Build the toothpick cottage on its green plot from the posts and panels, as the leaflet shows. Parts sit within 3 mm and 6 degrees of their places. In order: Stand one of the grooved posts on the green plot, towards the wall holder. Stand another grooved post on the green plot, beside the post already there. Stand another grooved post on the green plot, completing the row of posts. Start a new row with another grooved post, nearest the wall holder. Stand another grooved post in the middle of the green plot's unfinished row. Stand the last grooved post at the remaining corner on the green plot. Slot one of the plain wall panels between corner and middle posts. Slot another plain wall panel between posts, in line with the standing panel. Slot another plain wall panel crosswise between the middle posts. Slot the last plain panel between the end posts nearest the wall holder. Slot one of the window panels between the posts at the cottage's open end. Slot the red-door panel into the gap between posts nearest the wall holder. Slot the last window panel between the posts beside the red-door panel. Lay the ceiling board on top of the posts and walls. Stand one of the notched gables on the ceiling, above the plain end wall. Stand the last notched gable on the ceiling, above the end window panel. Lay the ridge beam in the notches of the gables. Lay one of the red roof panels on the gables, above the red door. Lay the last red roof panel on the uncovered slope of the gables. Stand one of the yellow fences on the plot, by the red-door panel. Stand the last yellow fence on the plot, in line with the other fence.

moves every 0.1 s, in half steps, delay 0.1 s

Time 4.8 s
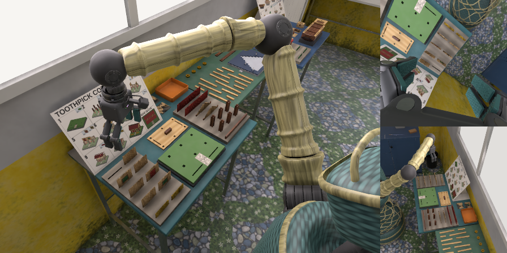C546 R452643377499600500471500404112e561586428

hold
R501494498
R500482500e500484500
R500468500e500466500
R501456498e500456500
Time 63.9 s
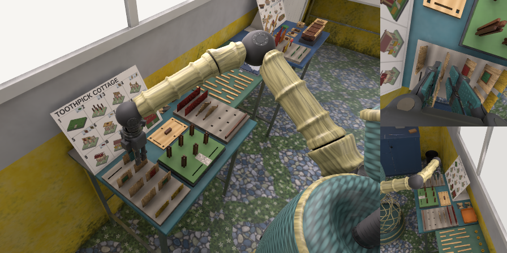C546 R452700397499600500581501441022e557605442

hold
hold
hold
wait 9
R504504502
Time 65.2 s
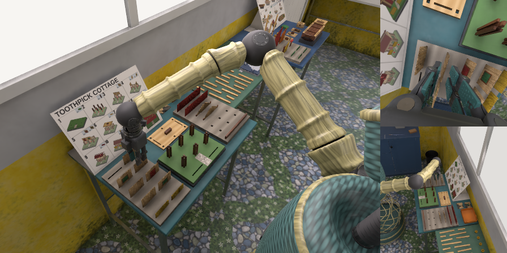C546 R452700397499600500580501441022e558605442

R506506505
R506508505
R501510503
R500518500
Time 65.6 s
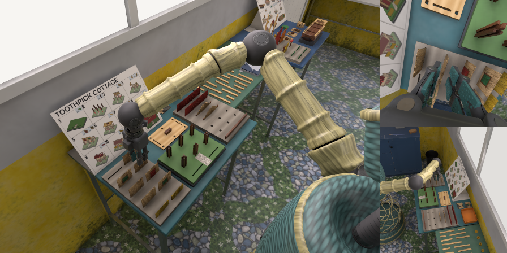C546 R453702398499600500581501441022e558605443

R498526499
R500528500
R500522500e494516504
R500514500
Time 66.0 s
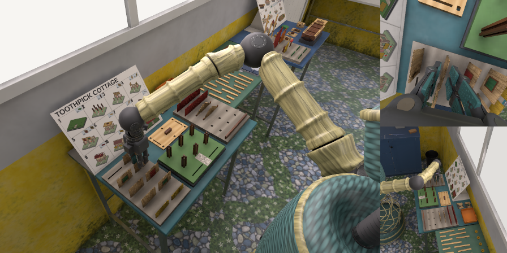C546 R453706398499600500581501441022e557607443

R500508500
hold
hold
R500500500500500500478
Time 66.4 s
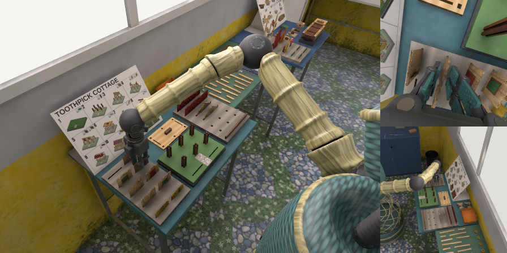C546 R453709398499600500580501441022e557609443

hold
hold
hold
hold
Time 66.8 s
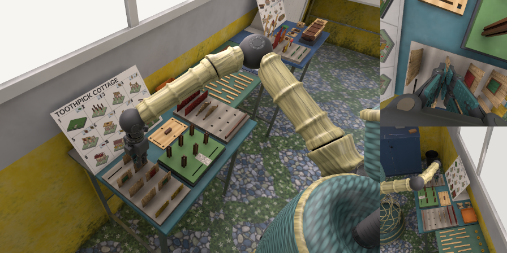C546 R453709398499600500580501441003e557609443

hold
R501484498
R504466502
R517446511e529474505
R534432521e549468513
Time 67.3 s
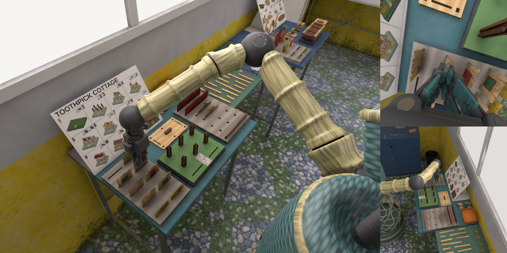C546 R454704399499600500581501441003e558607443

R557428534e572466522
R573432542e587470527
R581440549e597476530
R584448552e598480528
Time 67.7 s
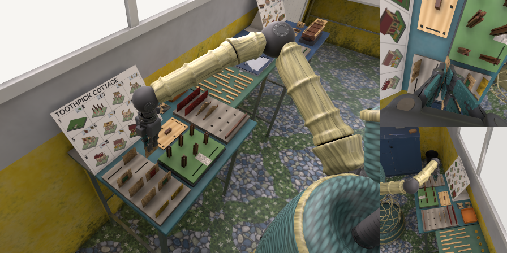C546 R467689407498600500580502441003e573599448

R582458551e594488526
R575472546e585496522
R557494534e561504517
R536508522e534508512
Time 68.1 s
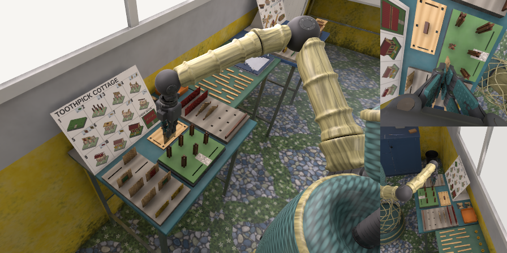C546 R484681417498600500580502441003e595597454

R517514511
R505512503
R501508498
R499504497
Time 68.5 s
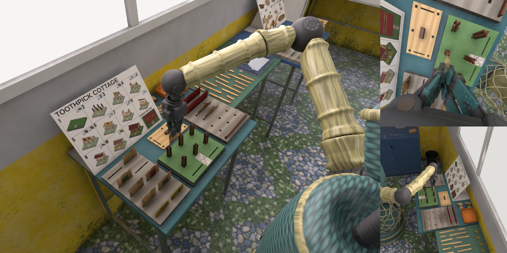C546 R488683419499600500581501441003e599598455

hold
hold
R500506500
R501514498
R499516497
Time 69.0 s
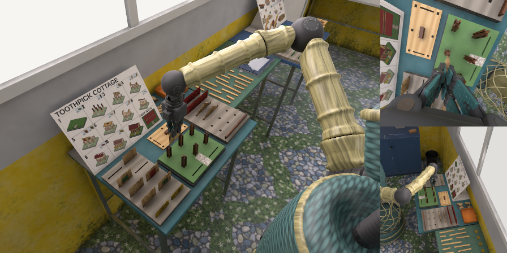C546 R488684419499600500580501441003e599598455

R498512499
R500510500
R500510500
R500514500
